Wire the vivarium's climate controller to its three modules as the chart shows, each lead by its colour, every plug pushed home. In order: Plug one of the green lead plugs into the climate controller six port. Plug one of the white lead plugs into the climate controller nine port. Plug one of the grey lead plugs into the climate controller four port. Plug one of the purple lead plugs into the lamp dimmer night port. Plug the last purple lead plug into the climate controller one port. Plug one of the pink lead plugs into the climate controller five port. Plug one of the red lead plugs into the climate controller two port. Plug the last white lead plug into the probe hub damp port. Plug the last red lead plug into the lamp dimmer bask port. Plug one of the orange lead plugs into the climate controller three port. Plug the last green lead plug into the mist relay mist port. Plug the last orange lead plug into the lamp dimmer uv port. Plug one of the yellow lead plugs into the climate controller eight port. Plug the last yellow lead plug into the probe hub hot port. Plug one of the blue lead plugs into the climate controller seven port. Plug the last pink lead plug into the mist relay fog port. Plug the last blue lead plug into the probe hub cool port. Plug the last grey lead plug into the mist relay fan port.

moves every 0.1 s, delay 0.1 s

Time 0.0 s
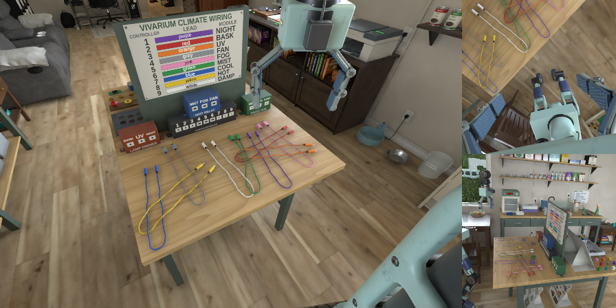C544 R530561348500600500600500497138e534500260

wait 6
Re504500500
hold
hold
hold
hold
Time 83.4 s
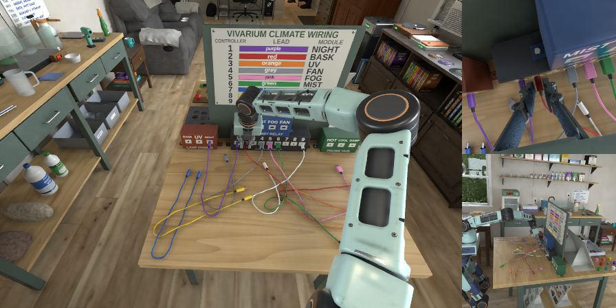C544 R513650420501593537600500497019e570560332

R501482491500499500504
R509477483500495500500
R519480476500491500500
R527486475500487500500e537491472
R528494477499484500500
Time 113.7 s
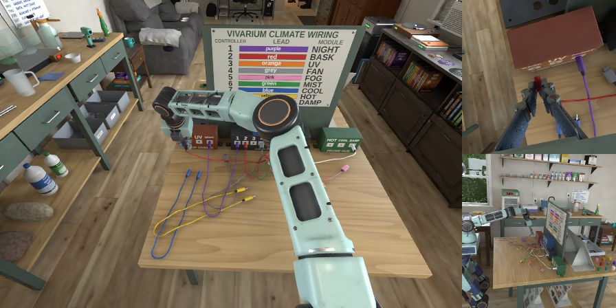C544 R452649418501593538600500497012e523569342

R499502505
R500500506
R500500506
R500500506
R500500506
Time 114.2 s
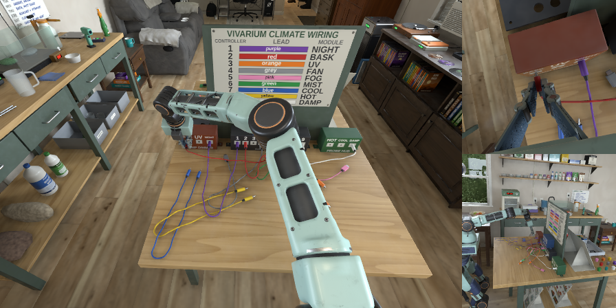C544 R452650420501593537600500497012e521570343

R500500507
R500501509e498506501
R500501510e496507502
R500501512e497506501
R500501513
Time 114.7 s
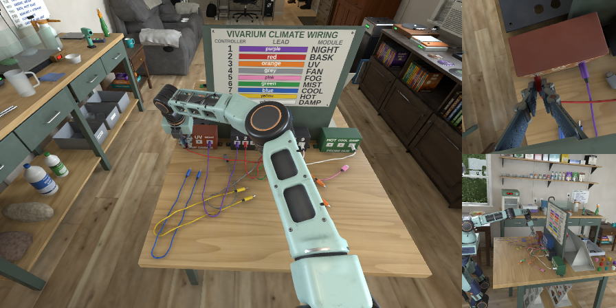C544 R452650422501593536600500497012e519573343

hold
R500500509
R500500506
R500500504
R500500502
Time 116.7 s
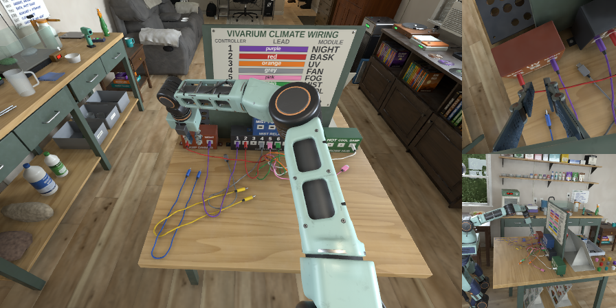C544 R465640414508592537597501477024e532559340

R555497484499533499500e519487494
R551498485498533500500e516490494
R549498486499533500500e513492495
R547498487499533499500e511494496
R546498487499534499500e511496497
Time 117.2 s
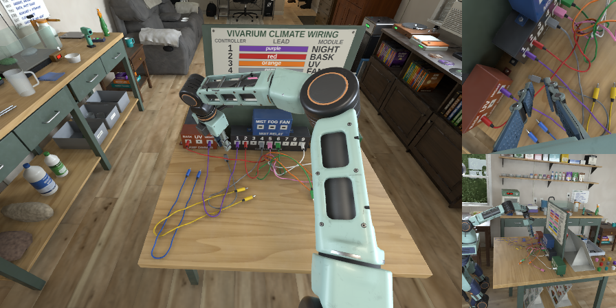C544 R493638405527593526568501427024e543552336

R546498488499534499500e512497497
R545498489499532499500e513498496
R544498489499532500500e515499496
R545498488499533500500e517500496
R546499488499533499500e518500495
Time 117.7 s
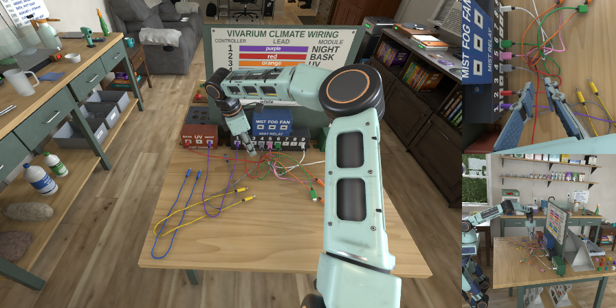C544 R520637398537593503507500400024e553550333

R547502488500533499500e520501495
R548503488500532500500e522502494
R551504487499532500500e524504493
R554505486499532499500e526504491
R553506486500530500500e527503490
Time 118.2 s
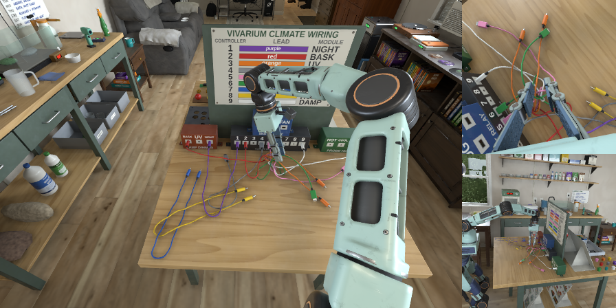C544 R544637392533593482453500412024e563550330

R552506486500528500500e528504488
R548505486500523500500e525504489
R543505488500518499500e521503490
R537504490500514499500e517503491
R529506492499510500500
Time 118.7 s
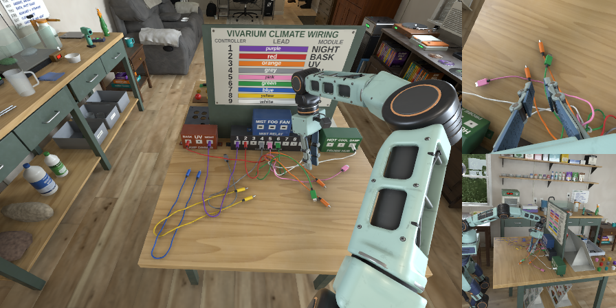C544 R571641385521593469418500443024e577552324

R523507493499507500500
R513509496
R504510498
hold
R500502500
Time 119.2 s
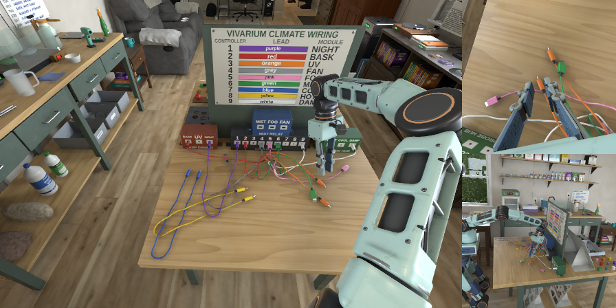C544 R581645382517593466412499453024e582554322

hold
hold
R501507499501496499500
R502515497501492499500
R502520496501490500500e506504498
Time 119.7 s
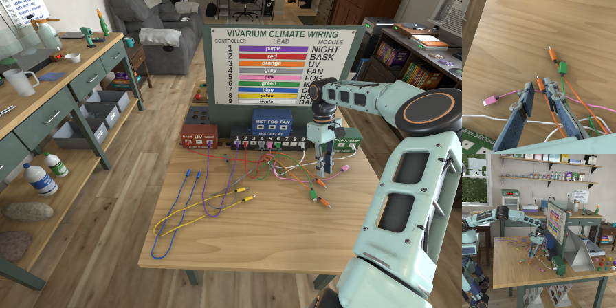C544 R581647382519593468414500449024e582554322

R502521497500489500500e507506497
R501518498500492500500
R500514499
R500507500500499500500
hold
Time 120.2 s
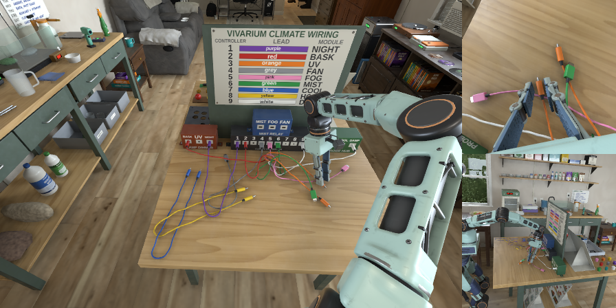C544 R582657381523593471421500438024e584557322

hold
R500500500
hold
R500502500
R500504500
R500506500
R500506500
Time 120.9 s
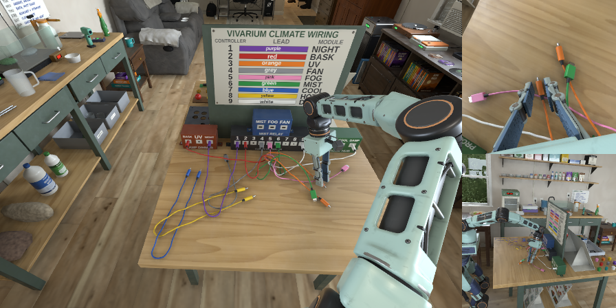C544 R582658381524593471421501438024e584558323

R500505501
R498503502
R497502503
R496502505
R496502504
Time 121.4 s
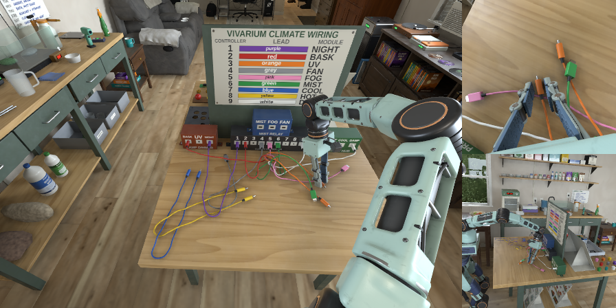C544 R582660382524593471421501438024e583559324

R498503502
R499503501
R499503501500500501476
hold
hold
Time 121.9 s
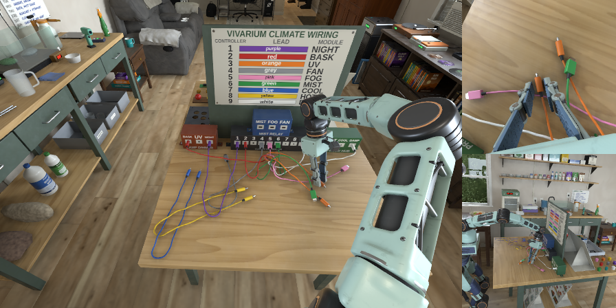C544 R581660383524593471421501439022e583559325

hold
hold
hold
hold
hold
R498491499
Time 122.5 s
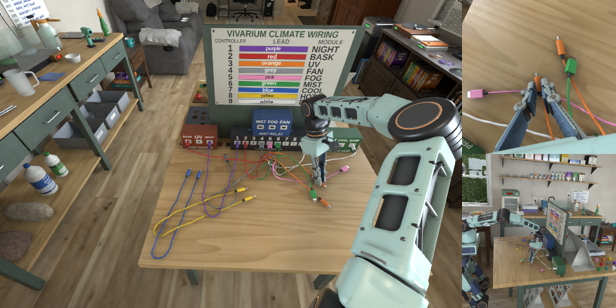C544 R581660383524593471421501439012e583560325

R496480499500498501500e501489494
R489468497500490500500e499479490
R479462494500481500500e494470488
R470463492500474499500e491467486
R465469492499469500500
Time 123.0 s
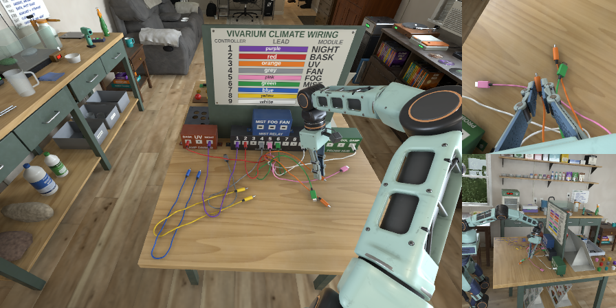C544 R576648381527593476431501427012e582551320

R464476495499468500500
R464482499499468500500e490482493
R464487502499468500500e492488496
R465491504499468501500e493490497
R467494505499468501500e495493497
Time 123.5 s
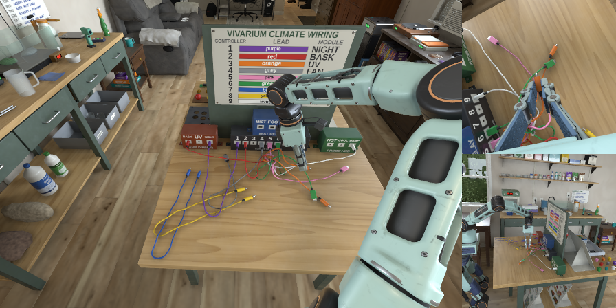C544 R557635379538592495485501401012e576538315

R467495506500467500500e497495497
R468496507500467500500e498496498
R469497509500468501500e499498498
R470498512500468501500e501501500
R471499515500467501500e503505502
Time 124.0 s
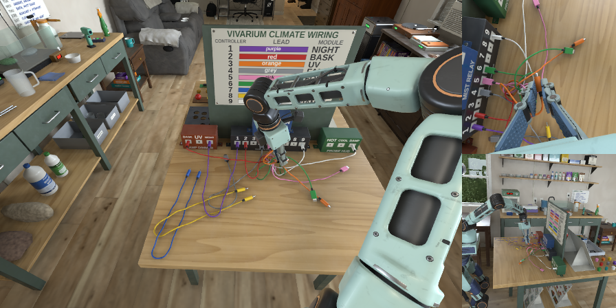C544 R539633383534592517544500410012e574535314

R473500519500467500500e505508504
R476502524500468500500e507512506
R480505531500467501500e509517509
R484508536501467501500e510522511
R488513538501469501500e510527513
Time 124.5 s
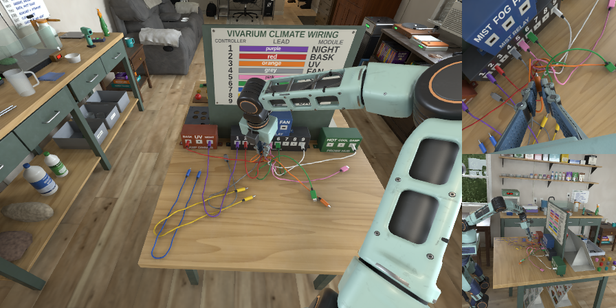C544 R525633394518593533588499453012e576541317

R492518538501472500500e508531515
R497523532501479500500
R500525524501487500500
R501523516501494501500
R501520511
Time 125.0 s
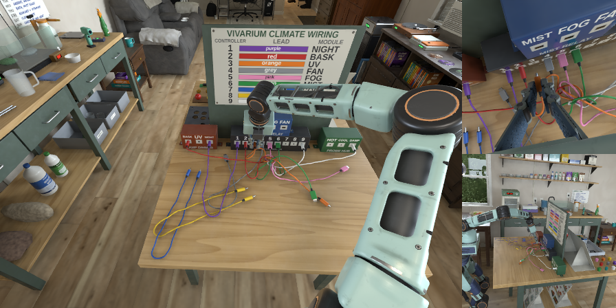C544 R521643412502593537600499495012e579555325

R501515506
R500510503
R501505501e501505502
R501502501500500499500e501504501
hold
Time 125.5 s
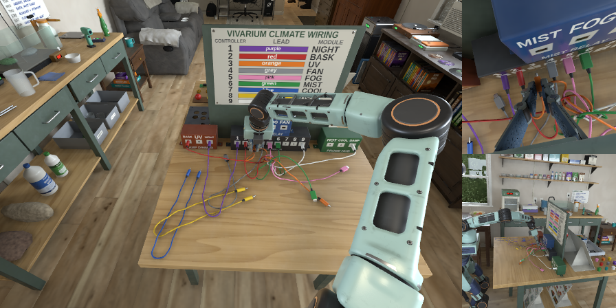C544 R522650415501593538600500497012e579560327

hold
R500499500501500500500
R499500501506500500500
R498501502510500500500
R498500503508500501500
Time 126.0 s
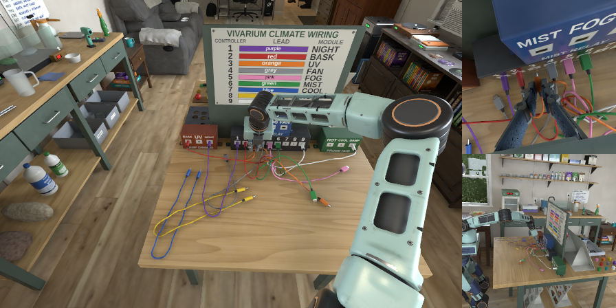C544 R522650416502591541600499497012e579559327

R499500505
R500500506
R500500506
R500500506
R500500506
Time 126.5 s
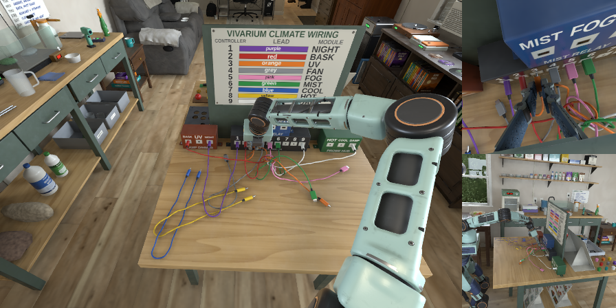C544 R521650418501588547600501496012e579559326

R500499507
R500499509
R500499510
R500500511
hold
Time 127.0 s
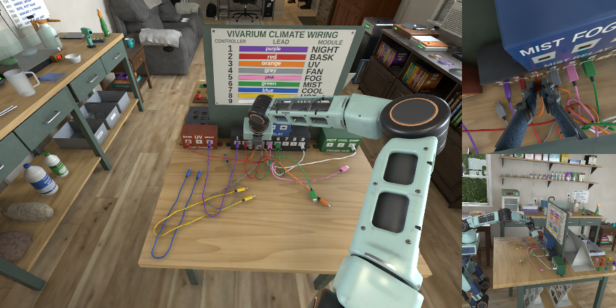C544 R521651420501589546600500496012e578560328

hold
R499499505
R499499503
R499499500
R499499498
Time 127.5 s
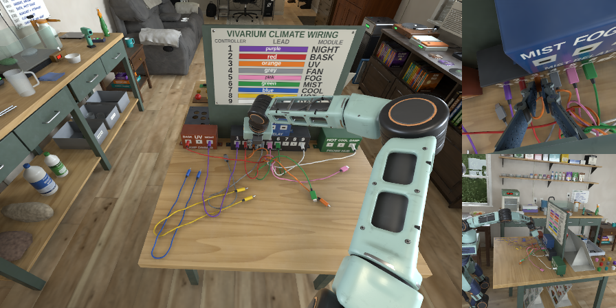C544 R521651420501588547600500496012e578559327

hold
R499499498
hold
hold
R500500500
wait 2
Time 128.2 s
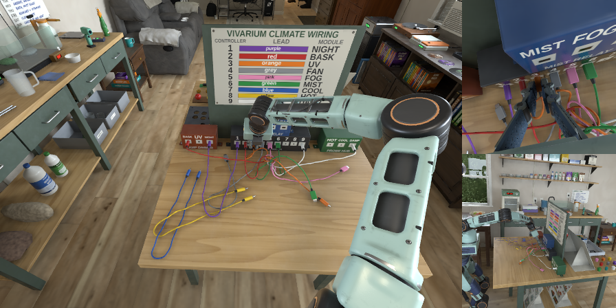C544 R521651420501588548600500496012e578559327

hold
R500500499500500500510
R500500499500500500507
hold
hold
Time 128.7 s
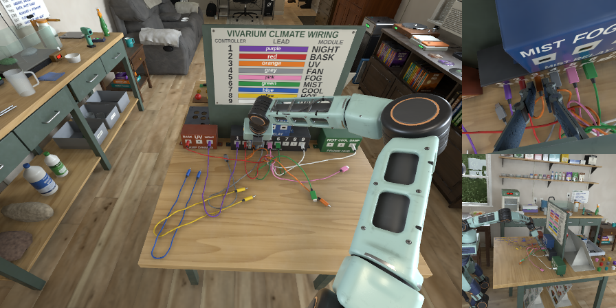C544 R521651420501588548600501496019e578559327

R500497499
R499487493
R501477487500502500509
R507473481499513500500
R512478477498525500500e491476492
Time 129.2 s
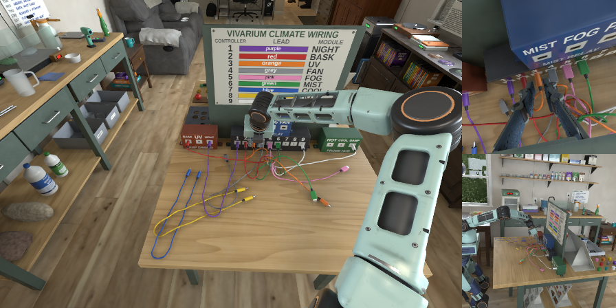C544 R522644416503588548600501493025e579555325

R516486477498531499500e488482497
R518493479498533500500e486487501
R518497482498534500500e484491504
R517498484499534500500e484495506
R515499485499533500500e485499507
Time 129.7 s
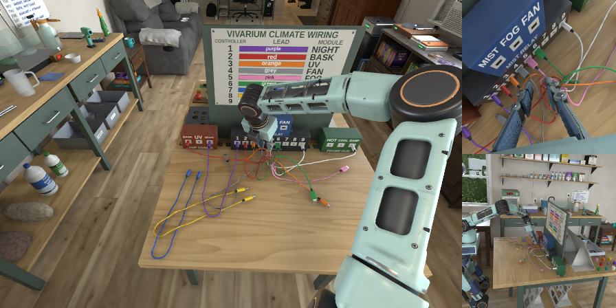C544 R531638405527589536579501439028e573545323

R516499486498534500500e486501508
R515499486498534501500e488503508
R515500487499533501500e490504507
R516501487499533500500e492506507
R515500488499533500500e494507507
